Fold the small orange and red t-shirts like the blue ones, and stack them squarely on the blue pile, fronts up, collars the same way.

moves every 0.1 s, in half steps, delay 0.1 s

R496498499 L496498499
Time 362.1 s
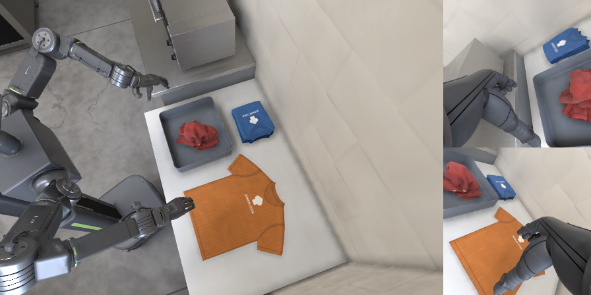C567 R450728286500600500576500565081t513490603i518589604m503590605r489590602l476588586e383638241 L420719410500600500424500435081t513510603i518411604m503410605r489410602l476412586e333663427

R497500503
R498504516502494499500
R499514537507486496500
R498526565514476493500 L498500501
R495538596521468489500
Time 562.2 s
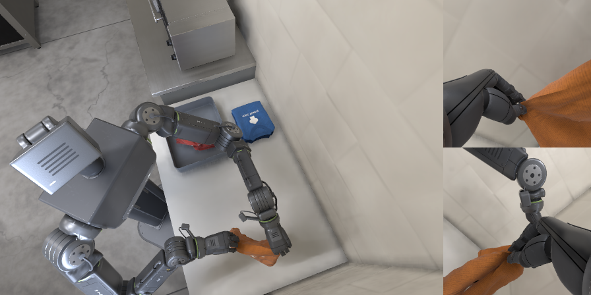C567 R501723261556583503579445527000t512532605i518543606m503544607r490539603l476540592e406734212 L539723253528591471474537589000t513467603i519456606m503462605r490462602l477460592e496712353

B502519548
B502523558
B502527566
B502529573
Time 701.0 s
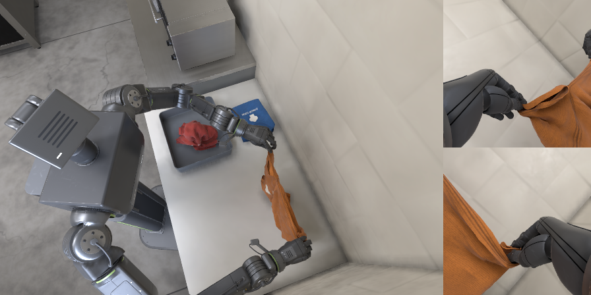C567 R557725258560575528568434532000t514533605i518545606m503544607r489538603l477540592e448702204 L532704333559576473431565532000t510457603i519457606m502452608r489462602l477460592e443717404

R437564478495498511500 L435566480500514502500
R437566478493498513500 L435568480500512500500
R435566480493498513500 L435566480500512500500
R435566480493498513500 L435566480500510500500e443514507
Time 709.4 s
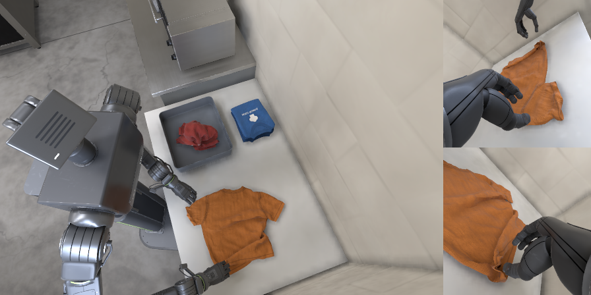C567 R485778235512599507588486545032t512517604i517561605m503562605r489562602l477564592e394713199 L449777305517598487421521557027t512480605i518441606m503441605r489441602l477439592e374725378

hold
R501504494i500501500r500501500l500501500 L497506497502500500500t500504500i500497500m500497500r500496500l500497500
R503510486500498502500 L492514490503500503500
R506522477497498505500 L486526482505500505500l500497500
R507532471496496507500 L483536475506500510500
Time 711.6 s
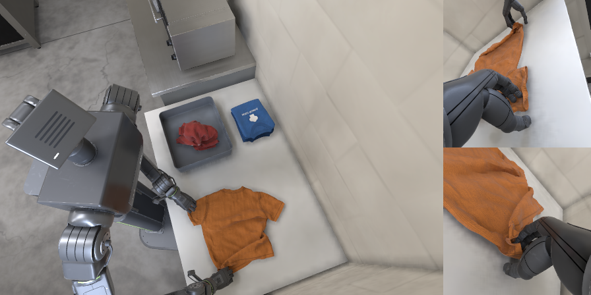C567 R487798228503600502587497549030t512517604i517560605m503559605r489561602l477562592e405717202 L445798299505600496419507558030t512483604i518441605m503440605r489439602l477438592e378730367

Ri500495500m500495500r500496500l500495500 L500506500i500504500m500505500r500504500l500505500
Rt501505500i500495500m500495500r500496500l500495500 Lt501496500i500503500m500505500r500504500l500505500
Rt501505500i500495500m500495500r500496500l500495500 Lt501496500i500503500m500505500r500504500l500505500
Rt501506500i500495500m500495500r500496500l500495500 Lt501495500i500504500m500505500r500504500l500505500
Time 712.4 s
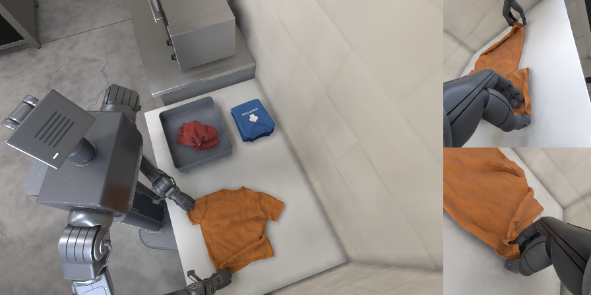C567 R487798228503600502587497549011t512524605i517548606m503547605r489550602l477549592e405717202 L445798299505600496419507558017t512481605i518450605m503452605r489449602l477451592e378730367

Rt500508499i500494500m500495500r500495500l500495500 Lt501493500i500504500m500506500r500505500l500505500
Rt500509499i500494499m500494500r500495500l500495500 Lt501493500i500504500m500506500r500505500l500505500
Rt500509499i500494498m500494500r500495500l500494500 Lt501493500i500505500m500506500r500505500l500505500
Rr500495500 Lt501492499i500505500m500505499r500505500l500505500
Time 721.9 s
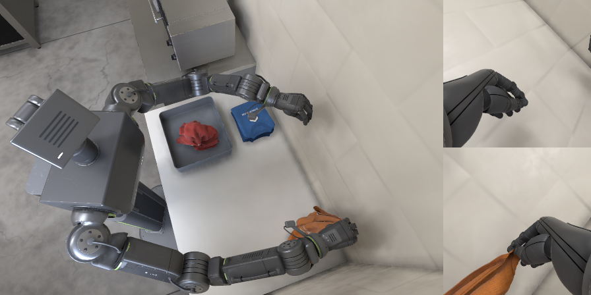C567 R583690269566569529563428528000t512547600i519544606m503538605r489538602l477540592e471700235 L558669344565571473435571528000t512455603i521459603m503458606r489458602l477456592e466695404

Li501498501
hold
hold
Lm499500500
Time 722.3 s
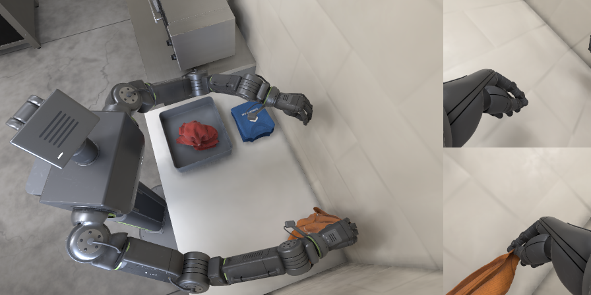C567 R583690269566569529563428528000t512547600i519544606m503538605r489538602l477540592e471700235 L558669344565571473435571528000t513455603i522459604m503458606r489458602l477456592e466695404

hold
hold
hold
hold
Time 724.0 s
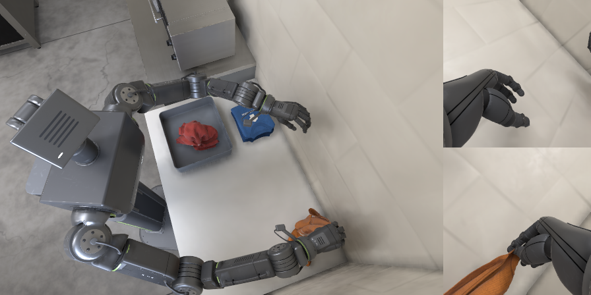C567 R575699267564571529565430529000t512547600i519544606m503538605r489538602l477540592e462710230 L553679340561574473432567530039t509487606i522435604m502436606r490438602l476434593e463701403

R435572480 L468572470505504512500l501497499
R433572479499498506500 L470572470505504512500t502501500e484522496
R433572479499498506500 L470570470505504512500i499500500
R433572479498498508500 L472568472505504512500
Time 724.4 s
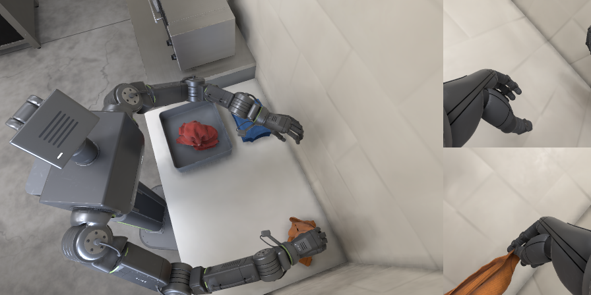C567 R566709264562573529566431531000t512547600i519544606m503538605r489538602l477540592e455715227 L549689336557578474429562533045t510490605i520432605m503433605r489432602l477430592e461704403

R433570479496498509500 L472568472505504512500
R433572479495498511500 L474566473505504512500t501500499i499500500
R431572479495498511500 L476566471505504512500
R431572481495498511500 L478564472505504512500i499500501
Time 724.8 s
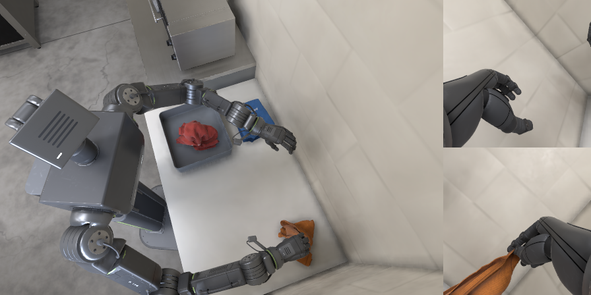C567 R555721260558576528569435533000t511547600i519544606m503538605r489538602l477540592e442721221 L545701331551583475426556536044t511489605i518432605m503433605r489432602l477430592e458708401

R433568479493498511500 L480562472505504512500t501500500
R432568481493498513500 L480562472507504512500
R432568481493496513500 L482560473507504512500
R432568481495496513500e444508478 L484560473507504512500
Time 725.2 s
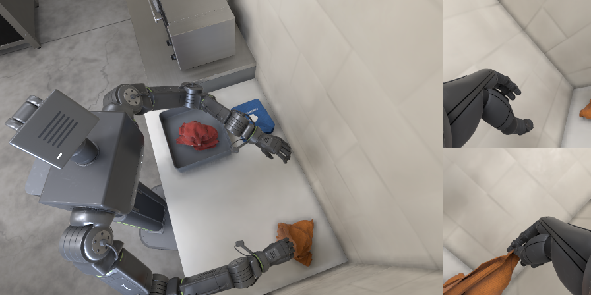C567 R544733257553581526572441535000t512547600i519544606m503539605r489538602l477540592e433723217 L542711327545586477423550540045t512489604i518432605m503433605r489432602l477430592e457711399

R434570482495496513500 L484558473505502512500
R435570480495498513500 L486558474505502512500
R434570482495498513500 L486560474505502512500
R434570482493498513500 L486560474507504512500
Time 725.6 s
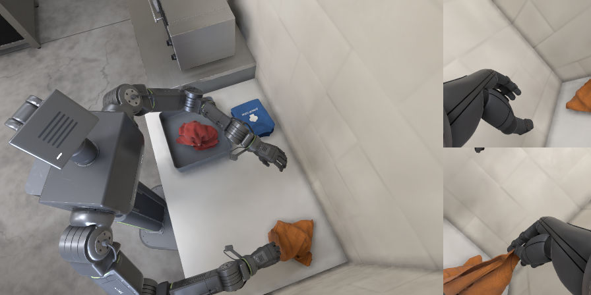C567 R535742254548584524575446538000t512547600i519544606m503539605r489538602l477540592e426724214 L540720323540589479421545542044t512489604i518432605m503433605r489432602l477430592e457713396

R434570482492498515500 L488558474507504512500
R432572481492500517500 L488558474507504512500
R431572481492500517500 L490556475507502514500
R430572483492500517500 L490558473507502514500
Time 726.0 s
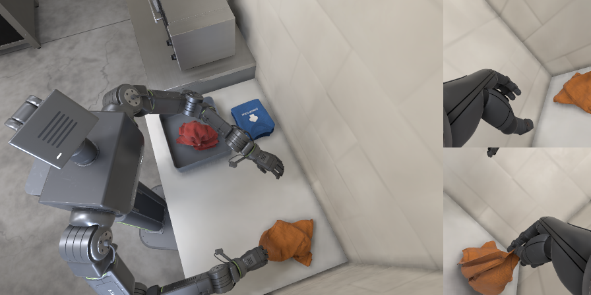C567 R525754251542588522579453540000t511547600i519544606m503539605r489538602l477540592e418724211 L538729319533593482419538545044t512489604i518432605m503433605r489432602l477430592e457716393

R432570483492500517500t509531472 L490556473507502514500
R434570484492500517500 L492556473507502512500
R436570482492500517500 L492558473509502513500
R438572483490500516500 L494558474509502513500
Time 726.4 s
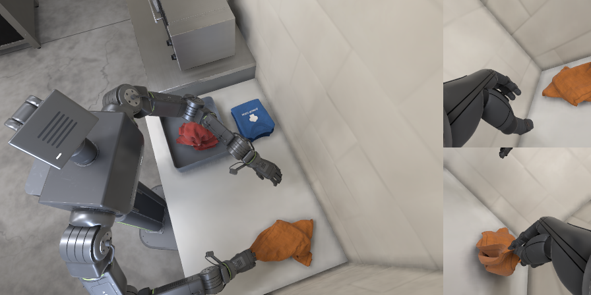C567 R514765248534592518582462542000t512547600i519544606m503539605r489538602l477540592e411723209 L537739315526595485417530547044t512489604i518432605m503433605r489432602l477430592e457717389

R440574483490500516500 L492560473509504515500
R442576486490500516500 L494562474507502514500
R444578486491500518500 L495566472507502514500
R446578487491500518500 L495568470507500512500
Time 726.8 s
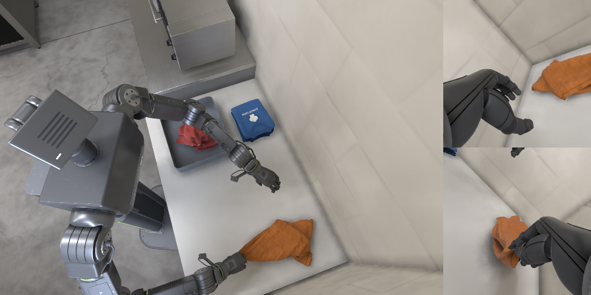C567 R505777245526596513585471544000t512547600i519544606m503539605r489538602l477540592e406723208 L536748311518598489416521550044t513489604i518432605m503433605r489432602l477430592e459719383

R449578488491500520500 L495568472507500512500
R455570489492500517500 L496560474507500512500
R465556491492500515500 L497550481506500510500
R478534497i495470482 L498530489
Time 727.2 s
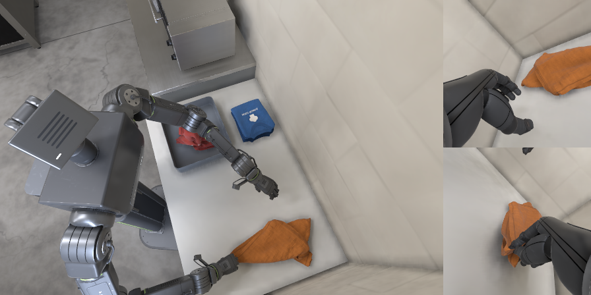C567 R496790243515598508588483545000t511547600i519544606m503539605r489538602l477540592e403723209 L535760306511599494415512550044t513489604i518432605m503433605r489432602l477430592e460720376

L497516495
hold
R498500501
hold
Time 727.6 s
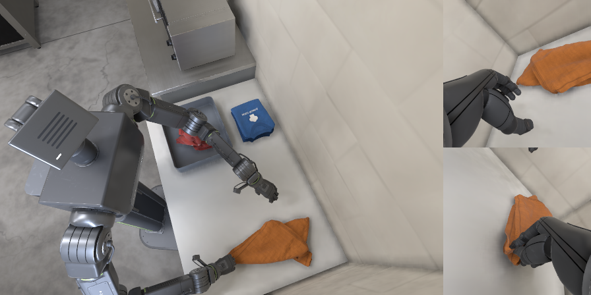C567 R494793242512599507588486545000t511547600i519544606m503538605r489538602l477540592e403724210 L535763305509599495414510551044t513489604i518432605m503433605r489432602l477430592e460721374

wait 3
R500498502
L499498504e507494504
hold
R500498502
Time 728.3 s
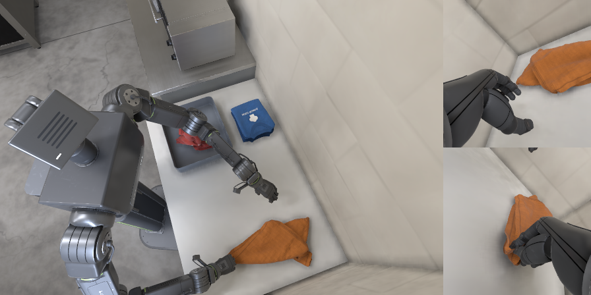C567 R494794242512599507588486545000t511548600i519544606m503538605r489538602l477540592e404724210 L535763305509599495414510551044t513489604i518432605m503433605r489432602l477430592e460721374

hold
hold
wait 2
R494510501496500507500t508529475i495471483m503487491r500501500
R490520500493500513500t505514490i497486493m501498497r499509502l498506501
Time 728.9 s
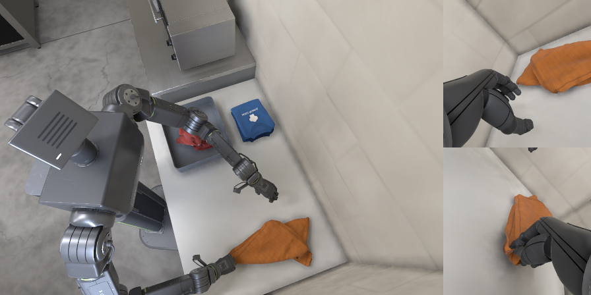C567 R494793242512599507588486545000t511548600i519544606m503539605r489538602l477540592e404724210 L535763305509599495414510551044t513489604i518432605m503433605r489432602l477430592e461720375

R490520500493500513500t502484503i500508500m500516500r499521502l498519502
Rt501465505i499519499m499525500r500526500l500524500
Rt500459506i497521499m500522500r500519499
Rt500469502i497518498m501517499r501510498
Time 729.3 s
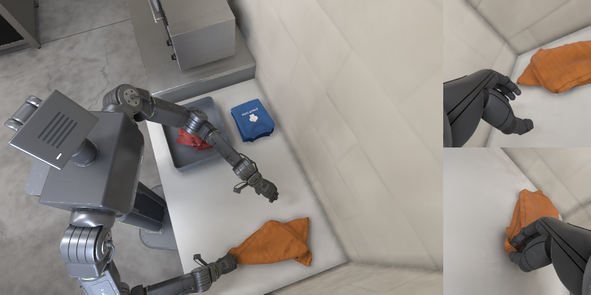C567 R493796242506600504589493545027t513520604i520560606m502561605r489564603l476563593e405725211 L535763305509599495414510551044t513489604i518432605m503433605r489432602l477430592e461720375

Rt500490500i498508500m501507500l501506499
Rt499500500i499502500m501502500
hold
Rt500502500i500499500
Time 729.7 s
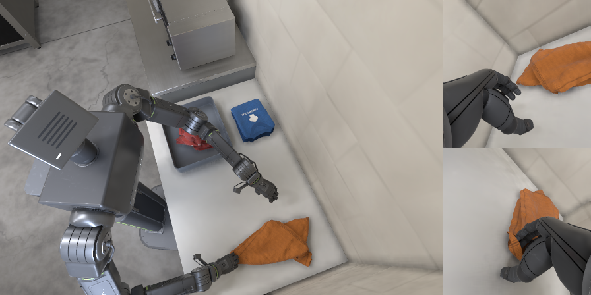C567 R493796242506600504589493545045t513510605i518568605m503567605r489567602l477568592e405725211 L535763305509599495414510551044t513489604i518432605m503433605r489432602l477430592e461720375

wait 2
R503480503e499502504
R509464506
R513448507
R515446508 L498498501
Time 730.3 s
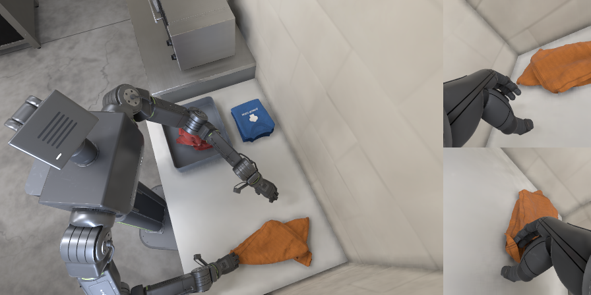C567 R494793242506600504589493545043t513511604i518567605m504567605r489567602l477568592e404725211 L535763305509599495414510551044t513489604i518432605m503433605r489432602l477430592e461720375

R511458505
hold
hold
hold
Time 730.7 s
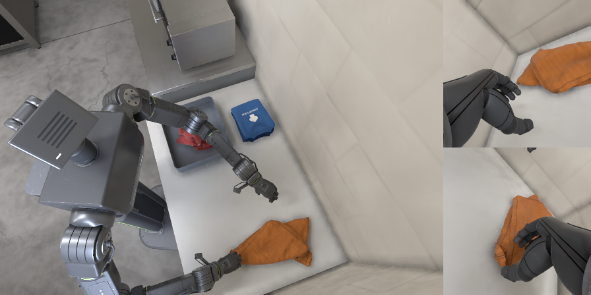C567 R496788243506600503589493545043t513511604i518567605m504567605r489567602l477568592e405724211 L535763305509599495414510551044t513489604i518432605m503433605r489432602l477430592e461720375

hold
hold
R497504503t500505500i500495500m500495500r500495500l500496500
R497514505
R496526507498500501500i500498500m500499500
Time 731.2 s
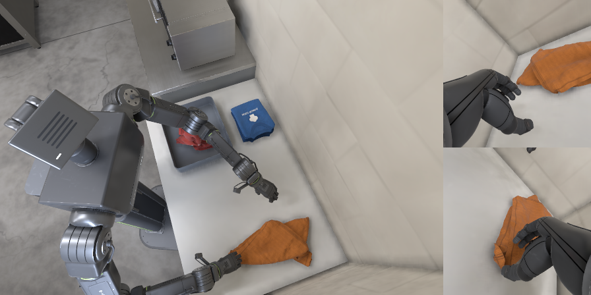C567 R496788243506600504589493545038t513514604i518564605m504564605r489564602l477566592e405724211 L535763305509599495414510551044t513489604i518432605m503433605r489432602l477430592e461720375

R498536510497500503500t501519496i500491499m500495499r500499500
R498542510t500503500i500498500m500499500l500499500
R497542512499500504500t501513497i500492499m500495499
R496536509499500504500t499491501i500504500m500501500
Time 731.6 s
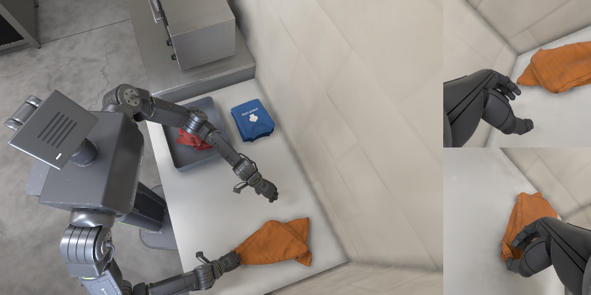C567 R496793244505600503589495545023t513524603i518559605m504561605r489562602l477564592e406726213 L535763305509599495414510551044t513489604i518432605m503433605r489432602l477430592e461720375

R496530507
R497518505
Rt500496501
R498502501
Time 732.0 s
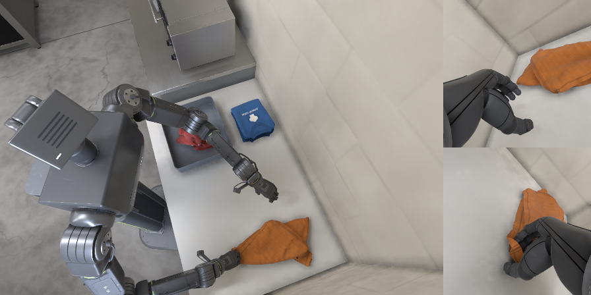C567 R495798245503600502589496545032t512517604i518562605m504561605r489562602l477564592e407727215 L535763305509599495414510551044t513489604i518432605m503433605r489432602l477430592e461720375

Ri500500501m500501501
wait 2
Rt501500500i500499500
Rt501505500i500494500m500495500r500495500l500495500
hold
Ri500494500m500495500r500495500l500495500
Rt500504500i500493500m500495500r500495500l500495500
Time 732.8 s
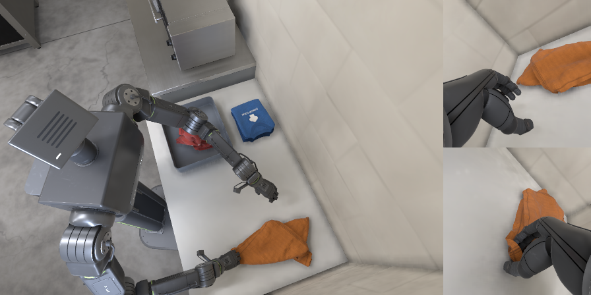C567 R495798245503600502589496545025t513521604i518558606m504558605r489559602l477560592e408727215 L535763305509599495414510551044t513489604i518432605m503433605r489432602l477430592e461720375

Rt500504500i500493500m500495500r500495500l500495500
Rt500504500i500493499m500495500r500495500l500495500
Rt500504500i500492499m500495500r500495500l500495500
Rt500504500i500493499m500495500r500495500l500495500
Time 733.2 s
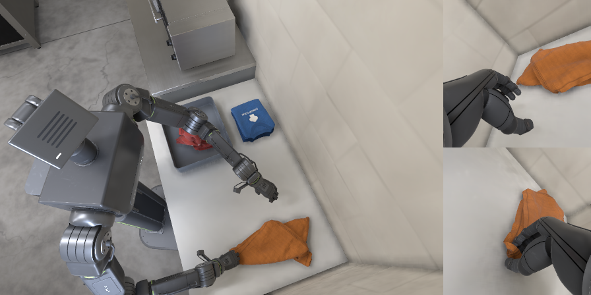C567 R495798245503600502589496545013t513525605i518550606m504552605r489552602l477554592e407727215 L535763305509599495414510551044t513489604i518432605m503433605r489432602l477430592e461720375

Rt500505500i500494500m500495500r500495500l500495500
Rt500505500i500495500m500495500r500495500l500495500
Rt499505500i500494499m500495500r500495500l500495500
Rt499505500i500494498m500495500r500495500l500495500
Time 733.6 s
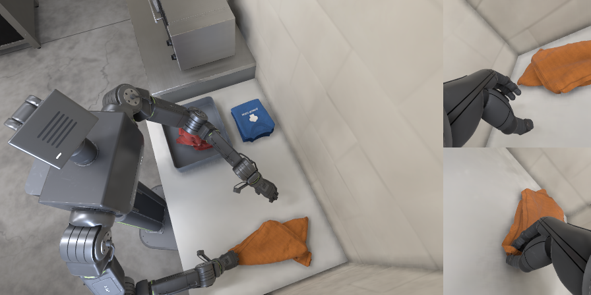C567 R495798245503600502589496545002t513530605i518544606m504545605r489546602l477547592e407727215 L535763305509599495414510551044t513489604i518432605m503433605r489432602l477430592e461720375

Rt500506500i500494498m500495500r500495500l500495500
Rt500508500i500499500m500495500r500494500l500495500
Rt500509497i499496499m500498499
Rt501519493i498490496m500494497
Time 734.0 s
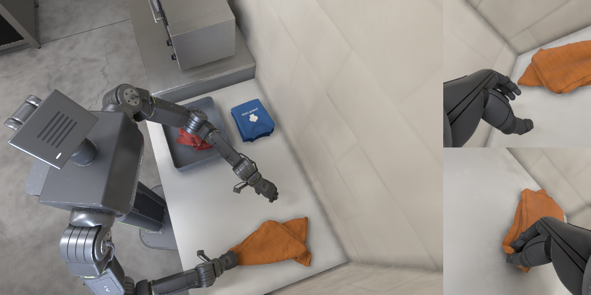C567 R495798245503600502589496545000t513531606i519543606m503542606r489540603l477542592e407727215 L535763305509599495414510551044t513489604i518432605m503433605r489432602l477430592e461720375

Rt503529489i498484493m501490496
Rt503530488i498483493m501490496
hold
hold
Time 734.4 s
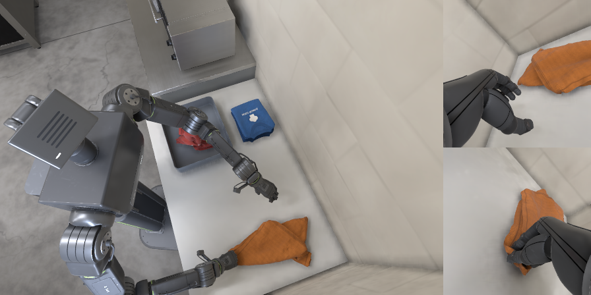C567 R495798245503600502589496545000t512533606i517544606m503542607r489538602l477540592e407727215 L535763305509599495414510551044t513489604i518432605m503433605r489432602l477430592e461720375

hold
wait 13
R504488501501500496500 L497496505
R510470502504500493500 L494494509499500498500
R521444507505500487500 L489490518497500495500
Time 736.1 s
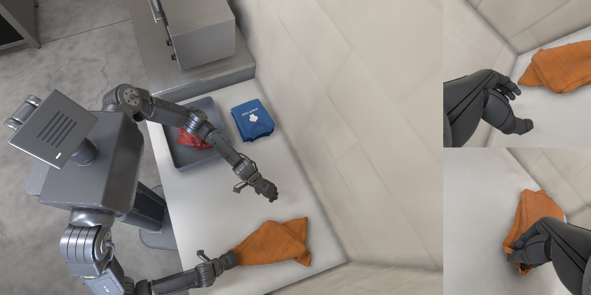C567 R495797245504600502589495545000t512533606i518543606m502541607r489538602l477540592e407727215 L535763305509599495414511551044t513489604i518432605m503433605r489432602l477430592e461720375

R530422513509500482500 L484486523496500493500
R535410517509500480500 L481484528496502493500
R538406520511500480500 L482484533494502490500
R542406521511498480500 L482484533494502490500
